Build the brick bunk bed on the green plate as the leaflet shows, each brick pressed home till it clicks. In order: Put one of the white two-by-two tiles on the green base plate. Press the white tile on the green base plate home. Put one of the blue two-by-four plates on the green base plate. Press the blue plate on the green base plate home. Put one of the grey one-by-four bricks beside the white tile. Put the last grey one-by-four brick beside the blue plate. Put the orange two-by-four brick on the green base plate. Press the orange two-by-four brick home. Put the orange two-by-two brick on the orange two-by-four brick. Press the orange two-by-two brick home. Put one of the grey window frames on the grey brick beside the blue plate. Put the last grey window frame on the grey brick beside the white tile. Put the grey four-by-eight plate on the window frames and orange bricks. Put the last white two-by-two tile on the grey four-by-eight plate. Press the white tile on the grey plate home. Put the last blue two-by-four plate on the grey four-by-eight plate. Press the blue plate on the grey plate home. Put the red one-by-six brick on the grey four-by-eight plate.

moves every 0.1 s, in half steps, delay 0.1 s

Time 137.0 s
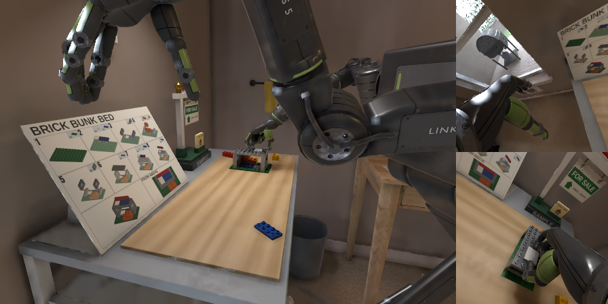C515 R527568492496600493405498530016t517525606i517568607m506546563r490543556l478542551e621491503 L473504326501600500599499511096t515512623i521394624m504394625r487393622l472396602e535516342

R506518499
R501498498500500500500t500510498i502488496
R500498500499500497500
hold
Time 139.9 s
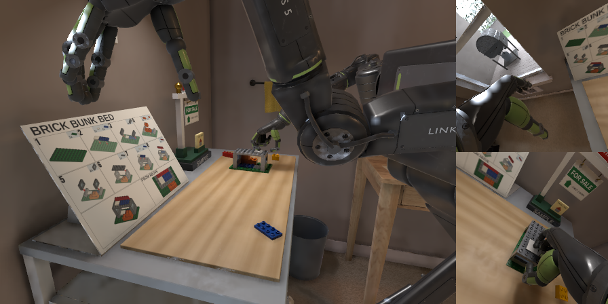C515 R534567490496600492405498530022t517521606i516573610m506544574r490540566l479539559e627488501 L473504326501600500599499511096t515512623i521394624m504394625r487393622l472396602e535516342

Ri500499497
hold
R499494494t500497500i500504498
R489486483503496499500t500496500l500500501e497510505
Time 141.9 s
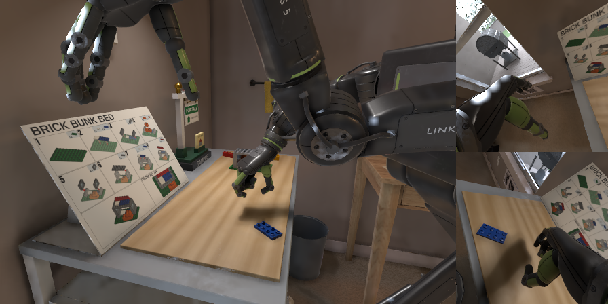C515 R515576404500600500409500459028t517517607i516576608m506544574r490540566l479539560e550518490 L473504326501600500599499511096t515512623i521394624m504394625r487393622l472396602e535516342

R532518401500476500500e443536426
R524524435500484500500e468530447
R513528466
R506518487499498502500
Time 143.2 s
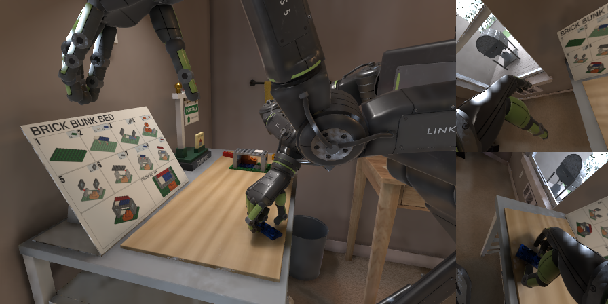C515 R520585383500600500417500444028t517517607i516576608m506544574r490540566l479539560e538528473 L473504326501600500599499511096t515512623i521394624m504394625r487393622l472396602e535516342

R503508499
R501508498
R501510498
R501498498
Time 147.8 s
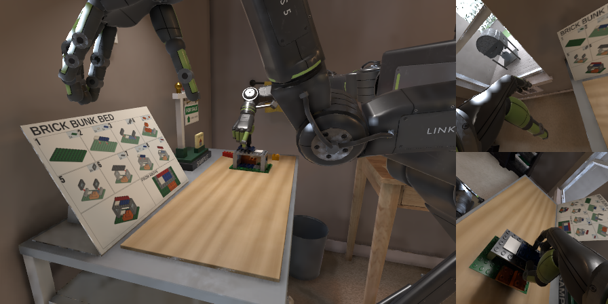C515 R516565495500600500469500405016t517526607i517568608m506545563r490543556l478542551e591502507 L473504326501600500599499511096t515512623i521394624m504394625r487393622l472396602e535516342

R502504494
R502504497
R504502498
R503502499
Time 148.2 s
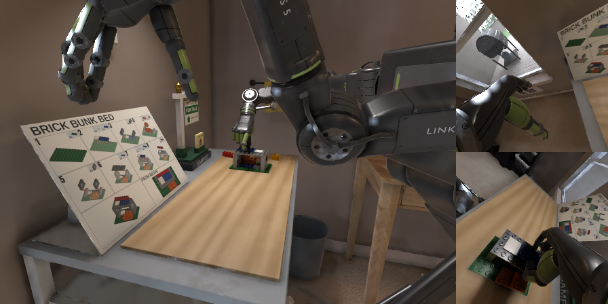C515 R516567494500600500469500405016t517526607i517568608m506545563r490543556l478542551e591502507 L473504326501600500599499511096t515512623i521394624m504394625r487393622l472396602e535516342

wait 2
R502498497
hold
R504498498
hold
R504500498
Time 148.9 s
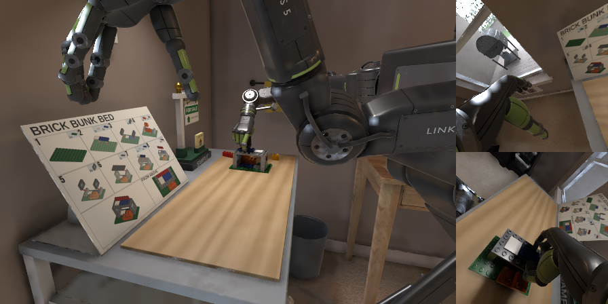C515 R516567494500600500469500405016t517526607i517568608m506545563r490543556l478542551e591502507 L473504326501600500599499511096t515512623i521394624m504394625r487393622l472396602e535516342

R504502498
R503506499
R503512499
R504514501
R504518501
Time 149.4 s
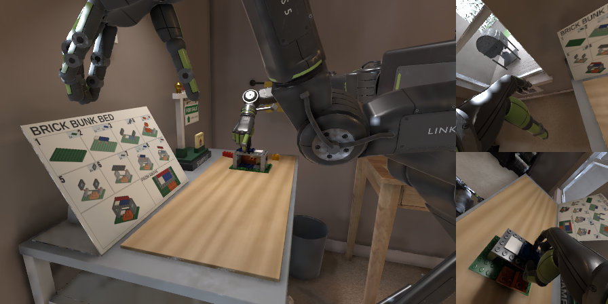C515 R516568495500600500469500405016t517526606i517568608m506545563r490543556l478542551e591502507 L473504326501600500599499511096t515512623i521394624m504394625r487393622l472396602e535516342

R504520501
R506520502
R501498498
hold
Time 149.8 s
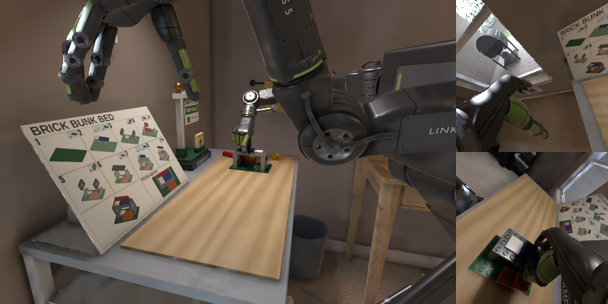C515 R516568495500600500469499405016t517526606i517568607m506545563r490543556l478542551e591502507 L473504326501600500599499511096t515512623i521394624m504394625r487393622l472396602e535516342

hold
hold
hold
hold
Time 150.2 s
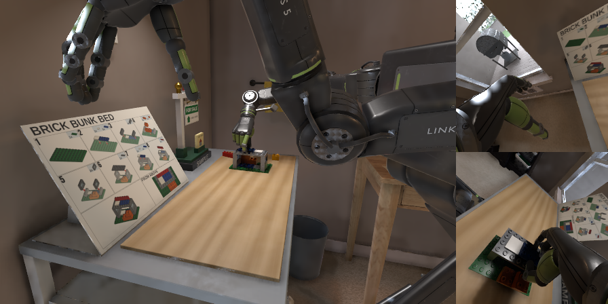C515 R516568495500600500469500405016t517526606i517568608m506545563r490543556l478542551e591502507 L473504326501600500599499511096t515512623i521394624m504394625r487393622l472396602e535516342

Rt501506498i501494498
R504498498t500500499i500499500
Rt500498500i500502500
Rt499495501i499504500
hold
Rt500497500
Ri500502500
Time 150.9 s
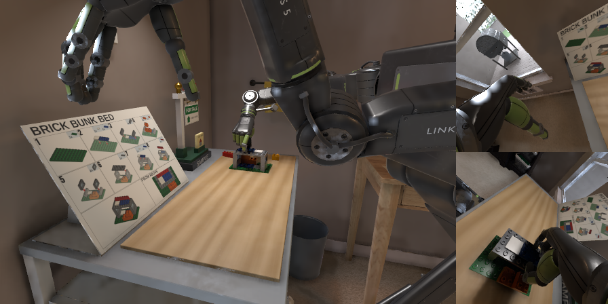C515 R516568494500600500469500405021t516522607i517570607m506545563r490543556l478542551e591502507 L473504326501600500599499511096t515512623i521394624m504394625r487393622l472396602e535516342

hold
R501498498i500502501
Ri500502501
R501490498
R503474499
R507472512m500499503r500499502l500499501
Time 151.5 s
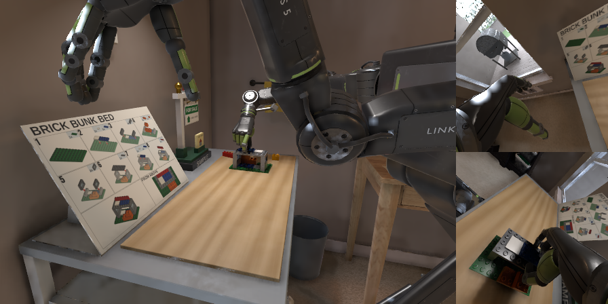C515 R516568495500600500469500405023t517521606i517573608m506545563r490543556l478542551e591502507 L473504326501600500599499511096t515512623i521394624m504394625r487393622l472396602e535516342

R512488532i500499500m500499506r500500504l501497503
R513502535m500500506r500499503l500499503
R507512519t500501500m500500506r500498506l501499506
R502516504m500500505r500498505l501499504
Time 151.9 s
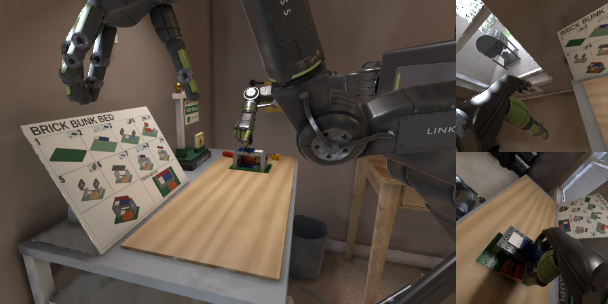C515 R518565499500600500469500405023t517521606i517573608m506544568r490542559l478540553e592502507 L473504326501600500599499511096t515512623i521394624m504394625r487393622l472396602e535516342

R503520499r500499505l501499504
R506524502r500500502
R508530503i499501502r500500502
R508532506i499502503r500500501
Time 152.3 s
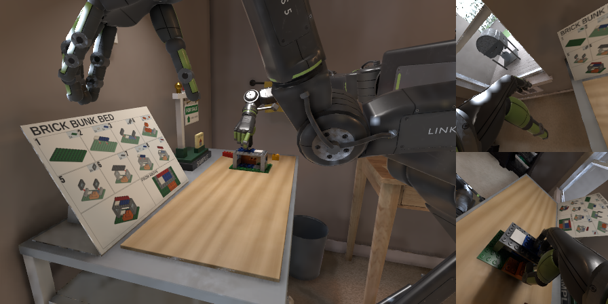C515 R518568500499600499469499405021t517522606i517571605m506544573r490540565l479539559e591502507 L473504325501600500599499511096t515512623i521394624m504394625r487393622l472396602e535516342

R508534506
R508534506i499503505
hold
R506516502i499502507
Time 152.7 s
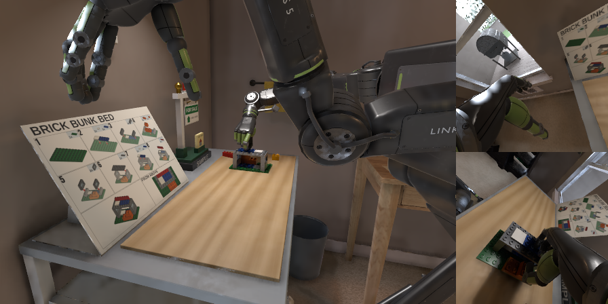C515 R518569500498600497469496405021t517522606i517572604m506544573r490540566l479539559e591502507 L473504326501600500599499511096t515512623i521394624m504394625r487393622l472396602e535516342

R503488499
R502476497i499502507
R501482496
R502488494i499500500
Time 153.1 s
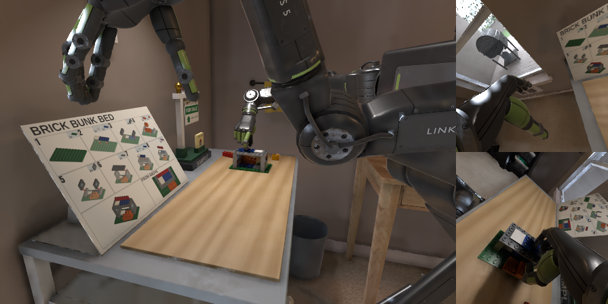C515 R518567501500600499469499405022t517522606i516574611m506544573r490540566l479539559e592502507 L472504327501600500599499511096t515512623i521394624m504394625r487393622l472396602e535516342

Ri500499497m500500501
Ri501498496
hold
R500494500500502500500t500496500i500505498
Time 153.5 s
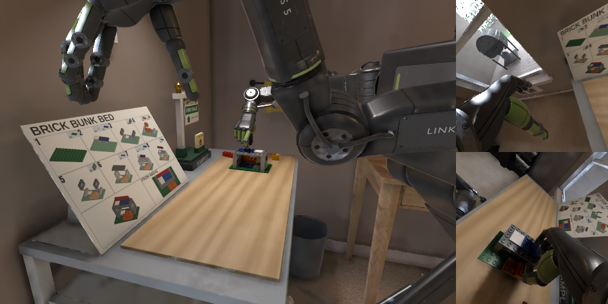C515 R518565500500600500469500405022t517522606i516573609m506544574r490540566l479539559e592502507 L473504326501600500599499511096t515512623i521394624m504394625r487393622l472396602e535516342

R498476506500512500500t498489509i498514513
R494460513500526500500t499482516i498526518
R488464526500546500500t498472515i500525513
R484476535500562500500t499477508i501514503
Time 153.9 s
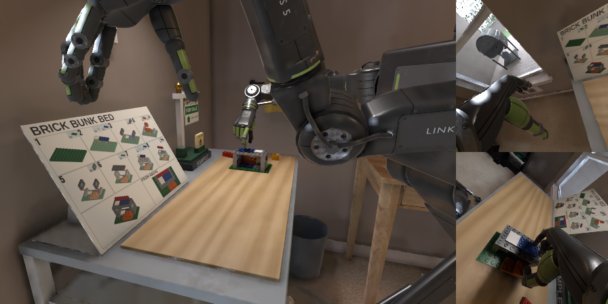C515 R517561502500600500460500408040t516512615i514589622m506544574r490540566l479539559e594501508 L473504326501600500599499511096t515512623i521394624m504394625r487393622l472396602e535516342

R482486538500570500500t501485501i501507498
R481492540499572502500t500495499i500503499
R481494540499570502500
R482496538498570499500i500501500e520496499
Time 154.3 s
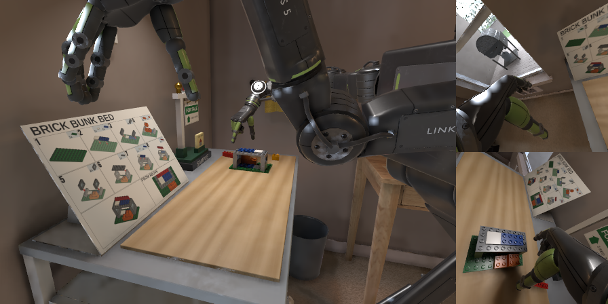C515 R513558511500600500421500439071t516489623i515605624m506544574r490540566l479539559e601499508 L473504326501600500599499511096t515512623i521394624m504394625r487393622l472396602e535516342

R480498537498570499500e513498499
R480500537499570502500
R480502537500570500500
R481506535500570500500
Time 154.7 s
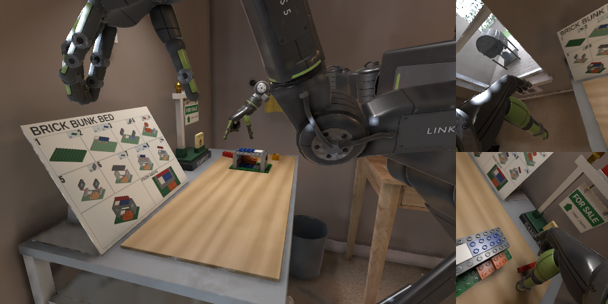C515 R508559519500600500401500487072t515488623i515606624m506544574r490540566l479539559e603498507 L473504326501600500599499511096t515512623i521394624m504394625r487393622l472396602e535516342

R480514537499570502500
R481526535497570501500
R482546534498564499500
R486562529501554498500
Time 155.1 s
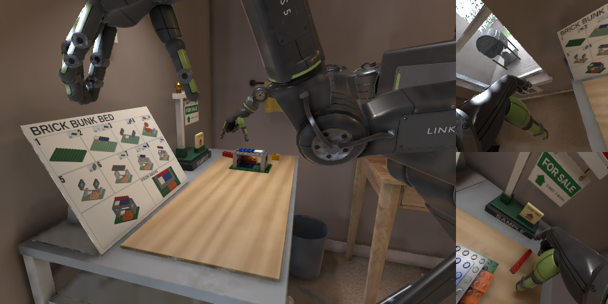C515 R504561527500600500405500532072t515488623i515606624m506544574r490540566l479539559e599497508 L473504326501600500599499511096t515512623i521394624m504394625r487393622l472396602e535516342

R492562516500534500500
R499550504500514500500
R503526499
hold
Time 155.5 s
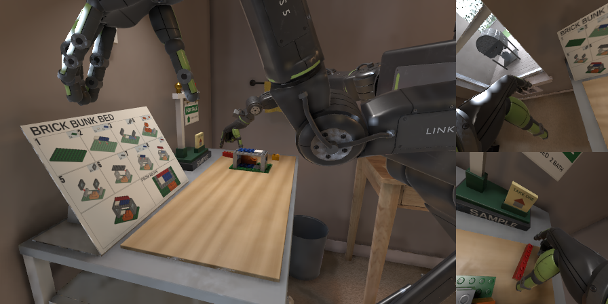C515 R501574532500600500421500561072t515488623i515606624m506544574r490540566l479539559e592500507 L472504326501600500599499511096t515512623i521394624m504394625r487393622l472396602e535516342

hold
hold
R501498498
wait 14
R503498499
R504502501500502500500
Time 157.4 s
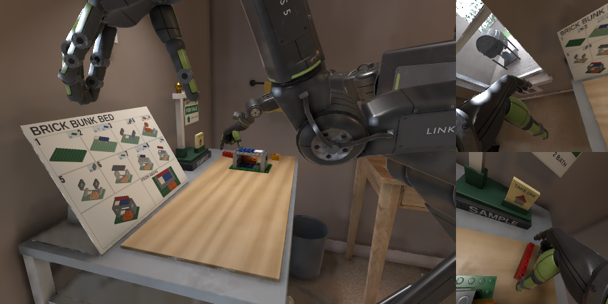C515 R501576532500600500421500562072t515488623i515606624m506544574r490540566l479539559e592501507 L473504326501600500599499511096t515512623i521394624m504394625r487393622l472396602e535516342

R504506501
R503508499
R503508499
R501508498
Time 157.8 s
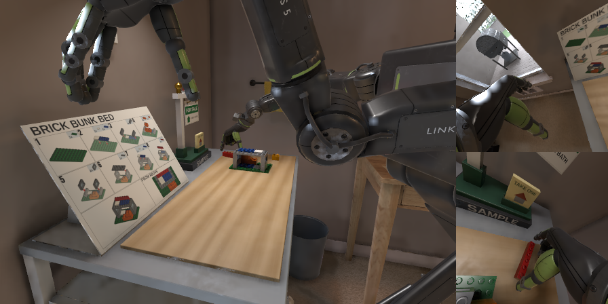C515 R501578533500600500422500562072t515488623i515606624m506544574r490540566l479539559e591501507 L473504326501600500599499511096t515512623i521394624m504394625r487393622l472396602e535516342

R501508498
R501506498
R503506499
hold
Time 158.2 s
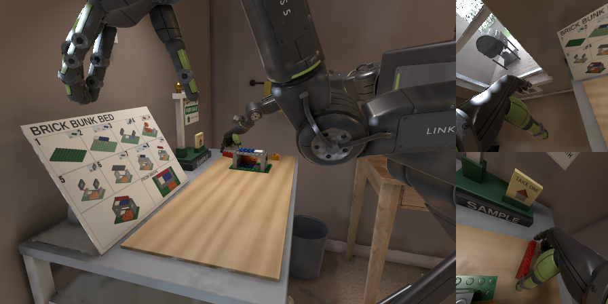C515 R501580533500600500422500562072t515488623i515606624m506544574r490540566l479539559e590501507 L473504326501600500599499511096t515512623i521394624m504394625r487393622l472396602e535516342

R502498497
hold
hold
hold
